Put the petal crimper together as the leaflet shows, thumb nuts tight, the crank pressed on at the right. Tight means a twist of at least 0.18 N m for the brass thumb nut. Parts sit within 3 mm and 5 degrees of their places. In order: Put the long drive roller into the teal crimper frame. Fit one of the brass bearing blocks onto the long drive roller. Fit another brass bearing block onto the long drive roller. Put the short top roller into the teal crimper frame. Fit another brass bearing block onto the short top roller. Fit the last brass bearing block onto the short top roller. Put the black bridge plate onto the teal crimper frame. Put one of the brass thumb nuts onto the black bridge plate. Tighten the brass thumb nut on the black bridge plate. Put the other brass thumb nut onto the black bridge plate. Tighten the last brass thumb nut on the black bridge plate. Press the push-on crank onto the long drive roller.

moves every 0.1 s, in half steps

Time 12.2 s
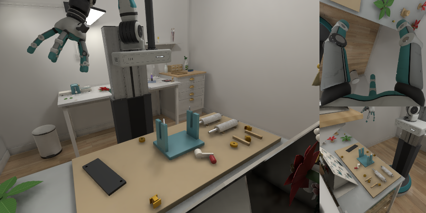C520 R414504403464588469407467515158t500410647i585472647m553573647r447573647l415472647e456385499

hold
B502495502
B507483506
R497500497 B513469511
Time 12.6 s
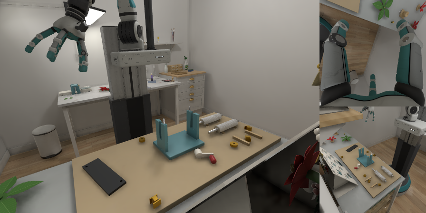C520 R413503400464588468407466514158t500410647i585472647m553573647r447573647l415472647e454385497

B517461514
B516462514
B512472510
R506496508
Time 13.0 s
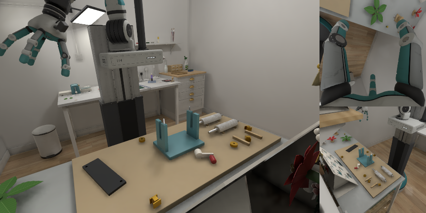C520 R406505384465588468406467510158t500410647i585472647m553573647r447573647l415472647e445385484

hold
hold
hold
hold
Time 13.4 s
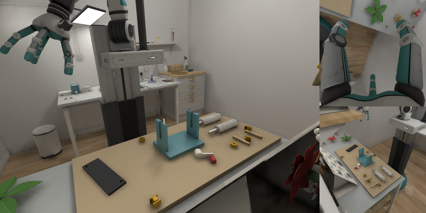C520 R408504386465588467406467510158t500410647i585472647m553573647r447573647l415472647e445385484

hold
hold
hold
hold
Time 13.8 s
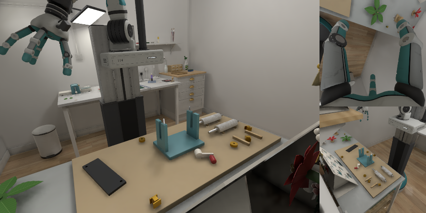C520 R407504386465588468406467510158t500410647i585472647m553573647r447573647l415472647e445385484

Ri502500499l498500499
Ri509497496l491497496
Ri513496493l487496493
Ri517494490l483494490
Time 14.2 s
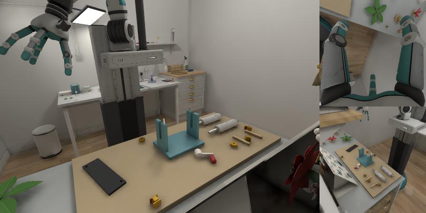C520 R407504386465588468406467510158t500410647i595469642m553573647r447573647l405469642e445385484

Ri513496492l487496492
Ri512496491l488496491
Ri510497492l490497492
Ri508497493l492497493
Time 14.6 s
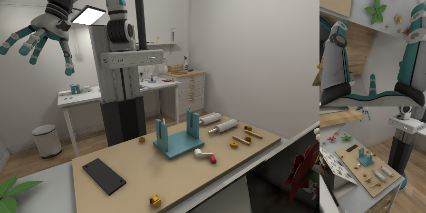C520 R407504386465588468406467510158t500410647i609465632m553573647r447573647l391465632e445385484

hold
R514500504500496500500t500503500m498497500r502497500
R539502508502488501500t500507500m496494500r504494500
R575504515504476501500t500510500m494492500r506492500
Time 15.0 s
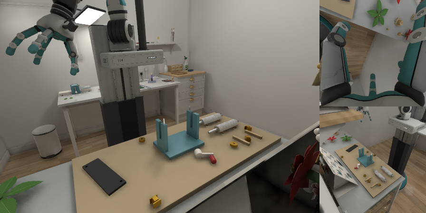C520 R413504387467588466406466504153t500415647i612463629m550568647r450568647l388463629e446385485

R606506521504462499500t500511500m494492500r506492500
R624506524506454500500t500509500m494492500r506492500
R628508525508450502500t500507500m494491500r506491500
R628508523508448502500t500505500m494491500r506491500
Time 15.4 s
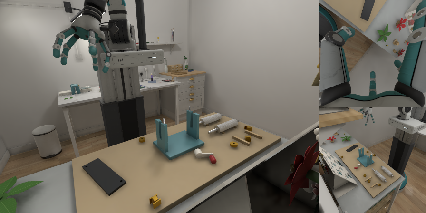C520 R440506392478589461411465470129t500426647i612463629m542558647r458558647l388463629e448385493

R629508521510446503500t500505500m494491500r506491500
R628510523510444503500t500506500m493491500r507491500
R628510523510442503500t500507500m493491500r507491500
R628508523510442503500t500508500m493491500r507491500
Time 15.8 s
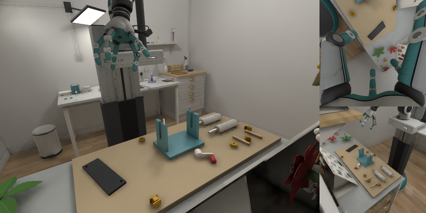C520 R465508396489591460429465439110t500433647i612463629m536549647r464549647l388463629e448384494

R629508521509442504500t500508500m493491500r507491500
R628510523507442504500t500508500m493491500r507491500
R631508522507442504500t500508500m493490500r507490500
R629508521507444504500t500508500m493491500r507491500
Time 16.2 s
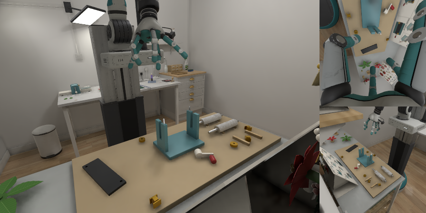C520 R494510401501593463463466413086t500442647i612463629m528539647r472539647l388463629e452385489

R629508521507446506500t500509500m497495500r503495500
R631508522507448506500t500510500m497496500r503496500
R631508522507450506500t500511500
R628508523507452506500t500503499m497496499r503496499
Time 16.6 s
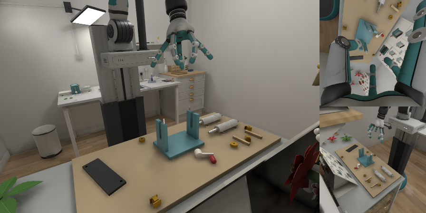C520 R526512407509595471505470405067t500456647i612463629m523532647r477532647l388463629e462387481

R628506523507454506500t500514496i497501503m492489496r508489496l503501503
R629506521507458506500t500503500i501500500m500500499r500500499l499500500
R625508520507462506500t500503500m500499500r500499500
R615506520505468505500t500498502m504506502r496506502
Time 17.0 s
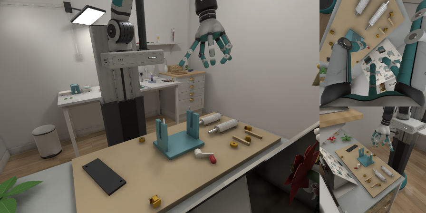C520 R554514411510597478535476410058t500461646i612463630m521529646r479529646l388463630e478393474

R599504518505474505500
R578502516503480503500
R555502510502488501500m501501500
R533500507502492501500
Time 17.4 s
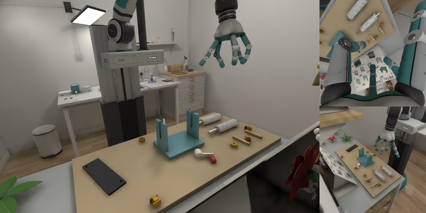C520 R570515414510598481547479414062t500460647i612464630m523532647r477532647l389464630e489399471

R514500504
R504498501
hold
hold
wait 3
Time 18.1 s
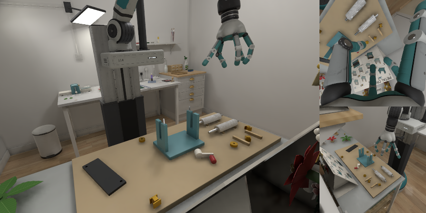C520 R572515415510598482548479415063t500460647i612464630m523532647r477532647l389464630e490400471

R493496502
hold
R496496501
hold
hold
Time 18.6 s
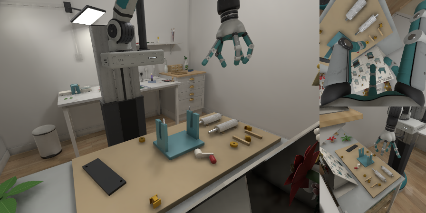C520 R571515415510598482548479415063t500460647i612464630m523532647r477532647l389464630e490400471

hold
R496504501
R496512501e502516501
R496524501e500530500
R498532501e500540500
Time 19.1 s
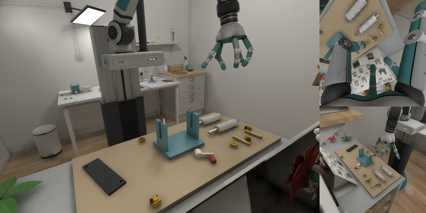C520 R571517415510598482548479415063t500460647i612464630m523532647r477532647l389464630e490403471

R498540501e502542499
R498550501e505544497
R496548499e505544497
R498542499e502542499
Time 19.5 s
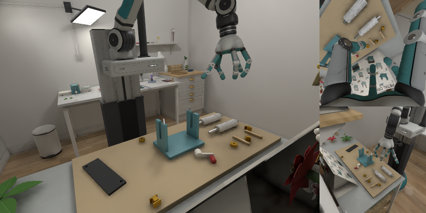C520 R571529415510598482548479415063t500460647i612464630m523532647r477532647l389464630e491412470

R498534501e500540500
R498534501e499540502
R496538501e500542500
R496542501e502544499
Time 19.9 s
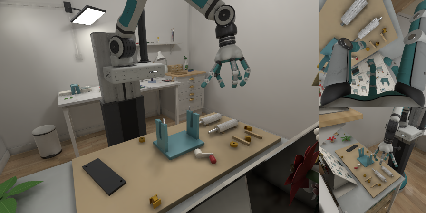C520 R571536415510598482548479415063t500460647i612464630m523532647r477532647l389464630e491421470

R498538501e502542501
R498538501e502542501
R498538499e502542501
R496538499e500542500
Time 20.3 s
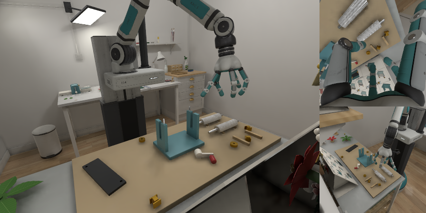C520 R571545415510598482548479415063t500460647i611464630m523532647r477532647l389464630e491430470

R496540501e502542501
R498536501e500540500
R498538501e502540501
R498536501e502540501
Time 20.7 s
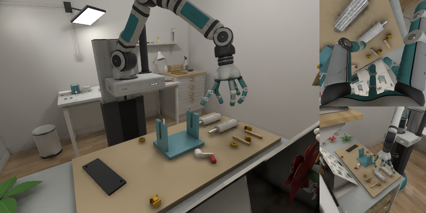C520 R571555415510598482548479415063t500460647i611464630m523532647r477532647l389464630e491439470

R498536501e500540500
R498536499e500542500
R496538501e500542500
R496534501e499540502
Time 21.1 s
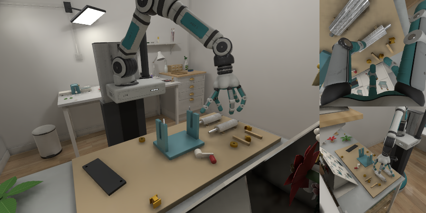C520 R571563415510598482548479415063t500460647i611464630m523532647r477532647l389464630e491448470

R498524501e497536503
R498514499e499524502
hold
hold
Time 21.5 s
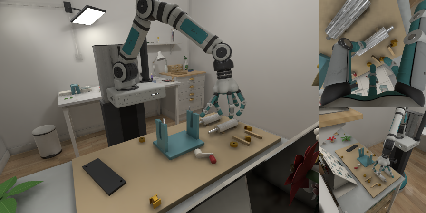C520 R571568415510598482548479415063t500460647i611464630m523532647r477532647l389464630e490453471

hold
R498500501
hold
R498504501t500503500m499498500r501498500
R497518503500498500500t500506500m497496500r503496500
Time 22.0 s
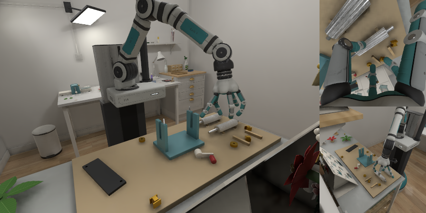C520 R571568415510598482548479415062t500461647i611464630m523532647r477532647l389464630e490453471

R497534505
R499546504500498500500t500506500m497496500r503496500
R499550504t500506500m497496500r503496500
R497546503t500506500m497496500r503496500
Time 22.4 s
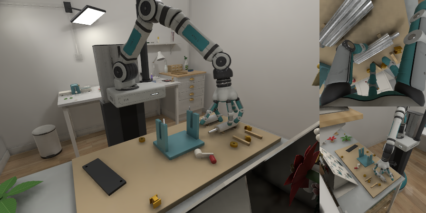C520 R571578415510598482550480416049t500469647i611464630m520527647r481527647l389464630e494456469

R498532501499498498500t500506500m497496500r503496500
R498516501t500506500m497496500r503496500
Rt500506500m497496500r503496500
R498498501500500500500t500506500m497496500r503495500
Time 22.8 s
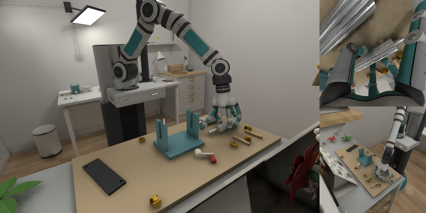C520 R571583416511598482550479416037t500476647i611464630m516522647r484523647l389464630e496457468

Rt500503500m497496500r503495500
Rt500502499m499499499r501498499
Rt500511494i499500500m495493496r505492496l501500500
Rt500520488i497501503m491487491r509486491l503501503
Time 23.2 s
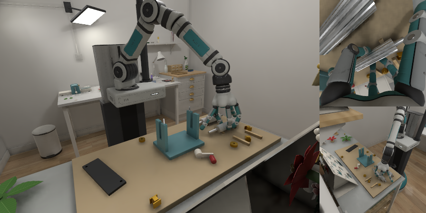C520 R571583416511598482550479416032t500478647i610464632m514521646r486520647l390464632e496457468

Rt500525485i494502505m488483489r512483488l506502505
Ri494502505m490483490r511483489l506502505
Rt500523486i494502505l506502505
Ri494502504m493483492r508483491l506502504
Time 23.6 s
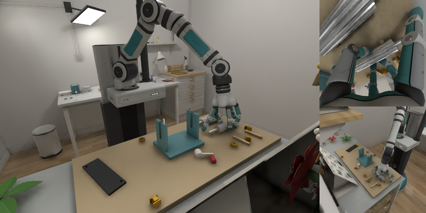C520 R571583416511598482550479416029t500479646i603466637m512520645r488520645l397466637e496458468

hold
hold
hold
R498494501m494483491r507482491
